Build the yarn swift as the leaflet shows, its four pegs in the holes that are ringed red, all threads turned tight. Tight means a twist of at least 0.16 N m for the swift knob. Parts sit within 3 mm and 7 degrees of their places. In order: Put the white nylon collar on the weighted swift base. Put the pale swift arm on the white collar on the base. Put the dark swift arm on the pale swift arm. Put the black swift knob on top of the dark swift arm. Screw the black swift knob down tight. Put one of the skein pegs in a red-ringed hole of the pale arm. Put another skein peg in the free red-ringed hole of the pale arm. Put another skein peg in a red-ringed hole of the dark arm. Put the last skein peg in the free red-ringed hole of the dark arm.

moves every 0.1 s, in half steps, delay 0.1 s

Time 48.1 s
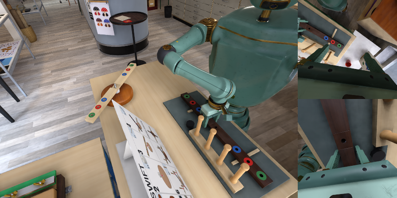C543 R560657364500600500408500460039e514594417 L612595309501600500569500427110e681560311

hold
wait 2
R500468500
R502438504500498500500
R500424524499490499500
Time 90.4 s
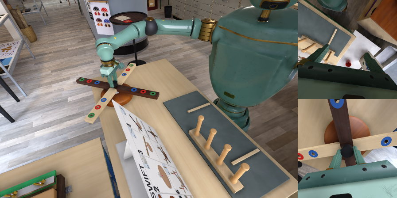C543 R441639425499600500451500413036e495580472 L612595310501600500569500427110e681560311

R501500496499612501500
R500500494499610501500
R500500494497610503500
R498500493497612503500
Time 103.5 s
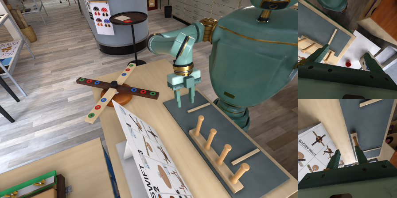C543 R531615353511596474592500538046e504588429 L612595309501600500569500427110e681560311

R558530458493484496500
R539534473493486496500
R518524487494492497500
R507510495
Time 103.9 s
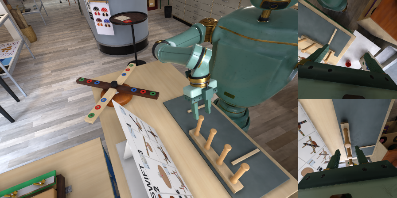C543 R542622345517594471588499548046e508593424 L612595309501600500569500427110e681560311

hold
hold
R499498501
hold
R499498501
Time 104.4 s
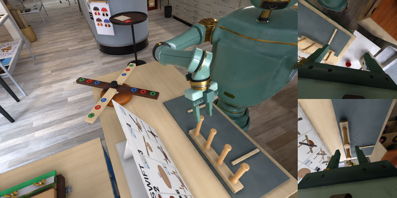C543 R542622345517594471588499548046e508594424 L612595309501600500569500427110e681560311

R499498501
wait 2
R503514500499498501500
R506530497
R506536497
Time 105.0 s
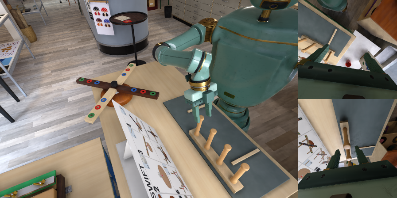C543 R542625344516594470587500549046e508595424 L612595309501600500569500427110e681560311

R504536498500498500500
R500534500
R499532501
R500518503
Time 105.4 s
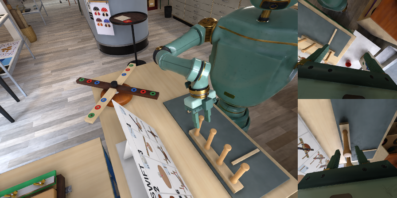C543 R542632344517594470587500550046e509600425 L612595309501600500569500427110e681560311

R501506501
hold
R501500501500500500460
R501500501500500500460
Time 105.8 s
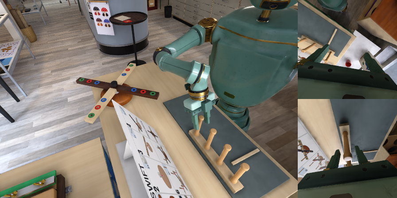C543 R543633344517594470587500550031e509601425 L612595309501600500569500427110e681560311

R500498500500500500469
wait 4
R501500501
hold
hold
R501498501
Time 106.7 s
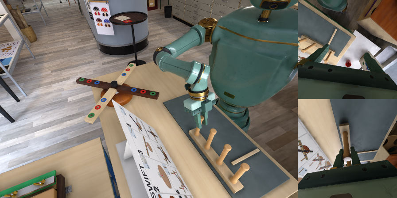C543 R543633344517594470587500550020e509601425 L612595309501600500569500427110e681560311

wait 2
R501468501
R499436504500502500500
R485418522500508500500
R468418544500512500500
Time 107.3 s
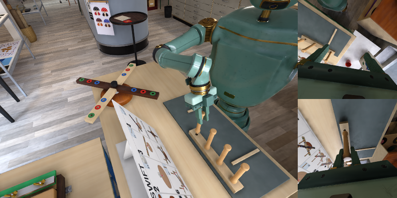C543 R542623346516594470588500547020e507594425 L612595309501600500569500427110e681560311

R453428566500514500500
R445442577500514500500
R440454583501514499500
R437460586501514499500
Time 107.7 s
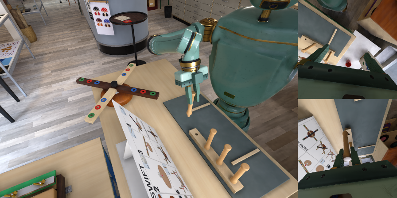C543 R532611358513594468592501539020e502589435 L612595309501600500569500427110e681560311

R434466589501514499500
R434472589500512500500
R434476592501512501500
R434478592501512501500
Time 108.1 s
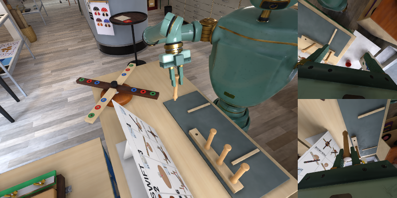C543 R517604379510594466596501529020e495586459 L612595309501600500569500427110e681560311

R434480592501512499500
R432484592501512499500
R433486593503514500500
R433488593501514501500
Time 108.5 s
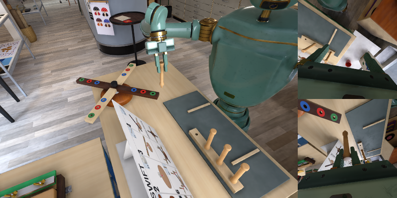C543 R503600398507594466598500520020e495584479 L612595310501600500569500427110e681560311

R433490593501512501500
R433492593500512500500
R433494593500512500500
R433498593501514501500
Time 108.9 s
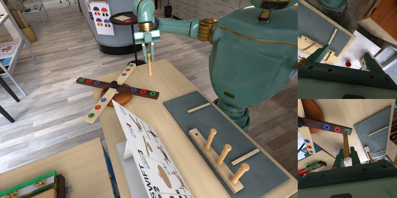C543 R491599415504594465599500513020e499584493 L612595310501600500569500427110e681560311

R433502593501514501500
R433504593501514501500
R433508593500512500500
R433512593500514500500
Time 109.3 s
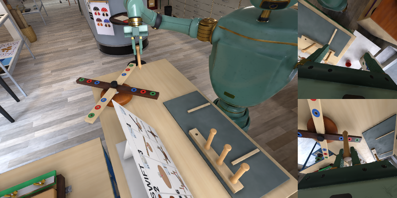C543 R475599437501594465600500502020e507583510 L612595310501600500569500427110e681560311

R433520591501514501500
R436526588503514500500
R441536582503516500500
R448546574501516501500
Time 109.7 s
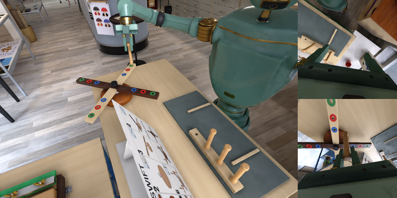C543 R462605456498594465600499492020e512584517 L612595310501600500569500427110e681560311

R463552553500512503500
R479552532501510501500
R491534513
hold
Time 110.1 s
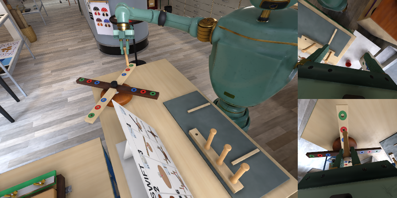C543 R456614463495594466599500484020e515584521 L612595310501600500569500427110e681560311

hold
hold
R500500500
R497502494
R497504492
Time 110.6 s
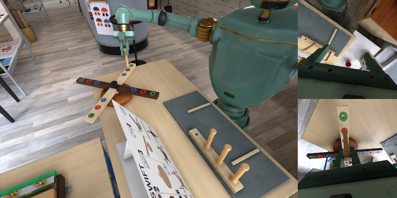C543 R456615463494594466599500484020e515584521 L612595310501600500569500427110e681560311

R497506494
R499508499
R500508500
R501508501
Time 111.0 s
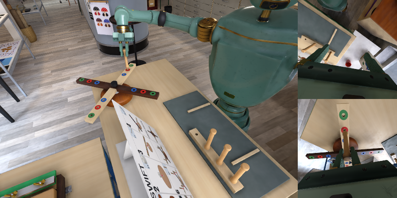C543 R455616462495594466599500485020e515584520 L612595310501600500569500427110e681560311

R501510501
R500510500
R500510500
R500508500
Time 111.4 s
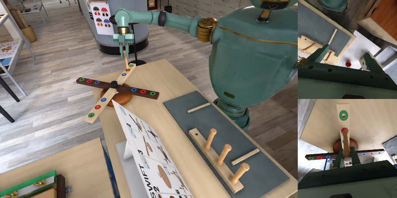C543 R455618462495594466599500484020e515584521 L612595310501600500569500427110e681560311

R500508500
R500508500
R500510500
R501512501
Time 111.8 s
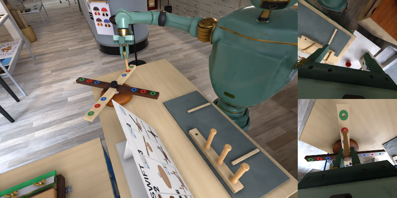C543 R455620462494594466599500485020e515584521 L612595310501600500569500427110e681560311

R501506501
hold
hold
R500500500500500500516
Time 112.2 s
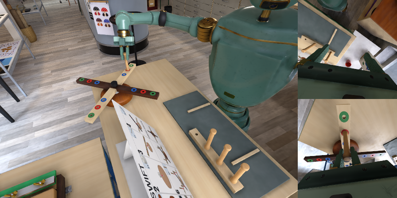C543 R456622462495594466599500485020e516584521 L612595310501600500569500427110e681560311

hold
hold
R501482501
R503462500
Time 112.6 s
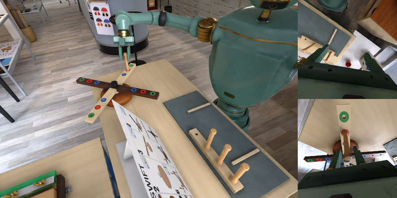C543 R455622462495594466599500484036e515584521 L612595310501600500569500427110e681560311

R503444500
R500438500500500500510
R500440500
R501448499
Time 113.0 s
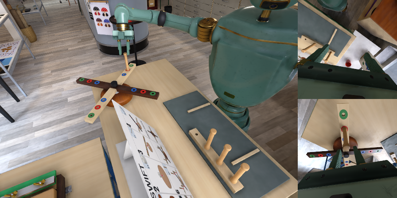C543 R456610462494594466599500484046e513584519 L612595310501600500569500427110e681560311

R501466499
R501486499499500499500
R501498501
hold
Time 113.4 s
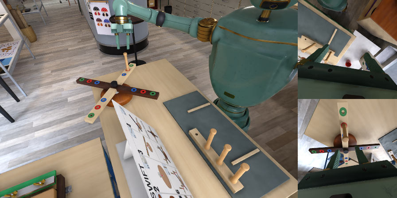C543 R456604462495594466599500484046e512584517 L612595309501600500569500427110e681560311

hold
B500501506
B501503520
B502506537
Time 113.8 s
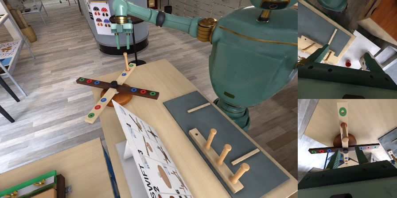C543 R455604460495594465599500486046e510584514 L613595309501600500570500428110e684560311

B503508551
B504510561
B504511567
B503511566
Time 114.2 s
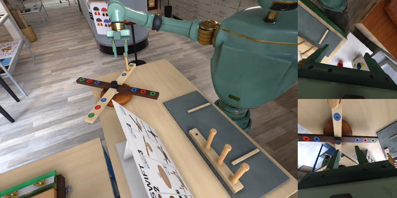C543 R456604433500594465600500499046e504584496 L632595305501600500579500438110e701560316

B503510560
B503508549
B502505534
B501503516
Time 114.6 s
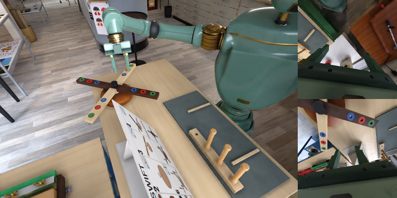C543 R463604396506594466598500517046e497584466 L660595303500600501589500454110e726560328

hold
hold
hold
hold
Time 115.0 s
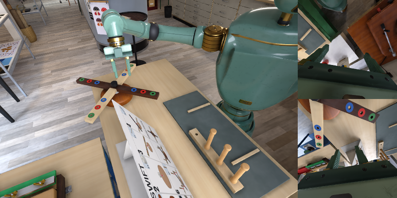C543 R463604394507594466598500519046e498584464 L662595303501600501589500455110e727560328

R521500489496492499500
R543500477493484499500
R565502459493482499500
R580504446491480498500
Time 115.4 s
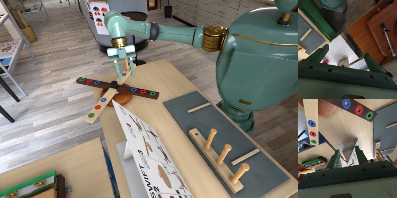C543 R471605389510592463596500527046e498584465 L662595303501600501589500455110e727560328

R587506438491480498500
R588504437491482498500
R588504437493484496500
R589506435491484495500
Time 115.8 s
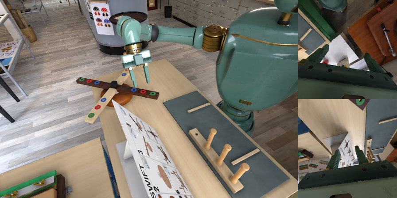C543 R490606376517590460592500540046e496585461 L662595303501600501589500455110e727560328

R587508436493484496500
R587508436493484496500
R587508436493484496500e489510447
R587510436493484496500e492510441
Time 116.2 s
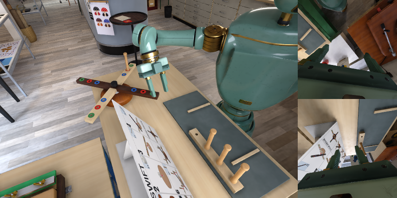C543 R508608362524588459586500550046e494588451 L662595303501600500589500455110e727560328

R587510436493484496500e494514432
R587512436493484496500e497518429
R587514436494486495500e500520426
R585516434494486495500
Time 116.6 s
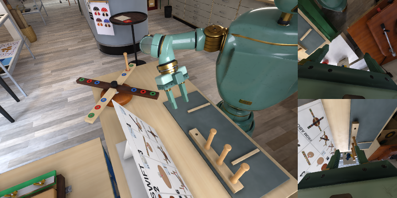C543 R524611350530586458581500559046e493590440 L662595303501600501589500455110e727560328

R584518433491484495500
R584520436491484495500
R578524439494484495500
R571528443494484495500
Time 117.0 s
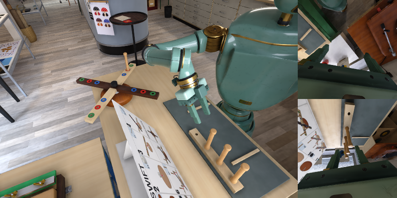C543 R541615336538582458574500568046e495595423 L662595303501600500589500455110e727560328

R555534455494486495500
R537536469496488496500
R519522482496492499500
R505508494
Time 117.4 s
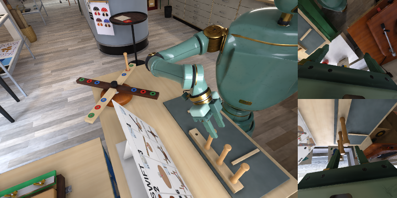C543 R552622327545580460566500575046e499601411 L662595303501600501589500455110e727560328

R500500500
hold
hold
hold
R500498500
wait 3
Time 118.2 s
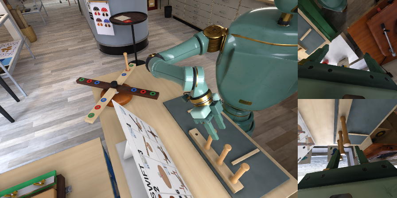C543 R552622327545580460566500575046e500601411 L662595303501600501589500455110e727560328

R503514503
R507528504
R504532504501500499500
R501530501
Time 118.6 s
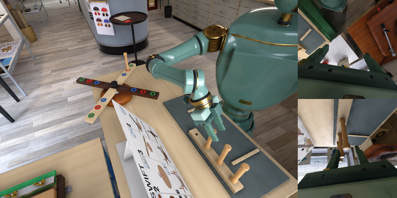C543 R553627327546580460566500575046e500604412 L662595303501600501589500455110e727560328

R500528500
R501528501
R500526503
R500524503
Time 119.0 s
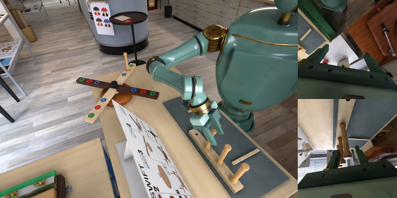C543 R553633327546580461566499575046e500607413 L662595303501600501589500455110e727560328

R500514500
R500506500
hold
R501498501500500500460
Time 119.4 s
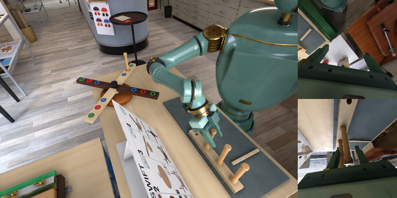C543 R552635327546580460566499575046e500607413 L662595303501600501589500455110e727560328

R501498501500500500460
R501498501500500500462
hold
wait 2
R500470500
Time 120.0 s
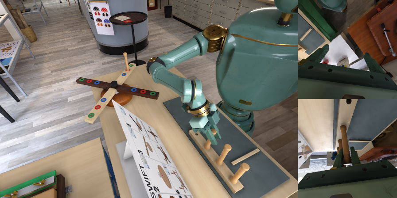C543 R553635327546580460566499575020e500607413 L662595303501600501589500455110e727560328

R497440506500502500500
R481432529499514501500
R460442555499526501500
R435454568500530500500
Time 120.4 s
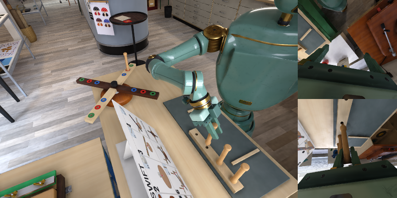C543 R550624331542580457571500570020e497602419 L662595303500600501589500455110e727560328

R419462564501528499500
R407470556501526499500
R405474553500524500500e491466592
R402476551500524500500
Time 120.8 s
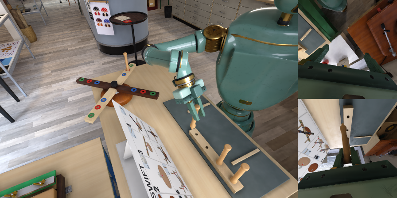C543 R533616344533579449584500555020e494596439 L662595303500600501589500455110e727560328

R400476549500524500500
R400480547501522501500
R400482547501522501500
R399484545500524500500
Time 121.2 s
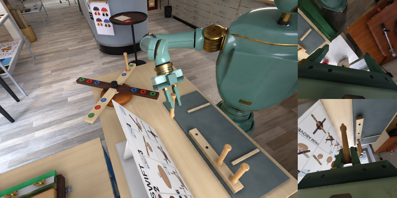C543 R512612354524580444592500540020e495590454 L662595303500600501589500455110e727560328

R397484544500524500500
R396486543500522500500
R396488543501522501500
R395490540500522503500
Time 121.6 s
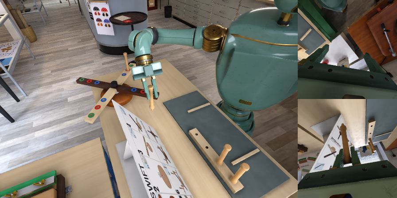C543 R493609362516579441597500526020e497587462 L662595303500600501589500455110e727560328

R397492538500522503500
R395494537500524500500
R393496537500524500500
R392500534501524501500
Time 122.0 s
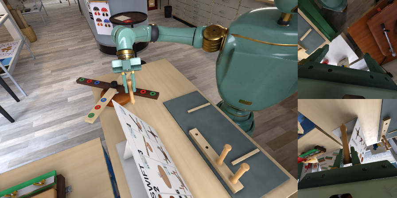C543 R468607371505579439600500508020e497586464 L662595303500600501589500455110e727560328

R392502531501524501500
R394506527501526501500
R393512524501526501500
R397522517501526501500
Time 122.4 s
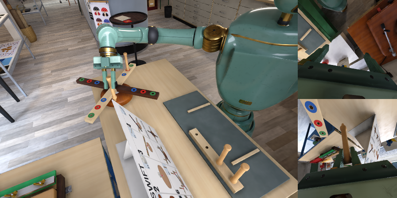C543 R445608378494580440600500490020e495588458 L662595303500600501589500455110e727560328

R406528508500524503500
R426536495500522503500
R450538487501518501500
R474524490501512501500
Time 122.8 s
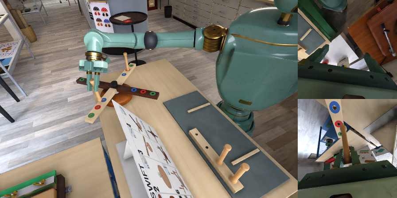C543 R426614379485579441597500474020e494591447 L662595303501600500589500455110e727560328

R491508495
hold
hold
hold
